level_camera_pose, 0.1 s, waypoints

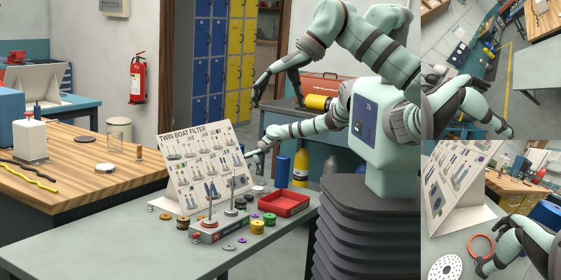R 189 692 2069, -7 91 -42, -99 0 15, 41, tips 13 3 98, 13 76 99, 5 37 62. L 153 198 1070, 0 100 0, 100 0 8, 81, tips 13 10 103, 18 -89 104, 3 -90 105. Base. Camera 722, 1 26 97, 100 -4 0
R547673767493591458401500515041t500500500i500500500m500500500 L538550518500600500600500508081t500500500i500500500m500500500 B500500500

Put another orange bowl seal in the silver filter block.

R547676766494591458401500515041i500499501m500500499 L538550518500600500600500509081
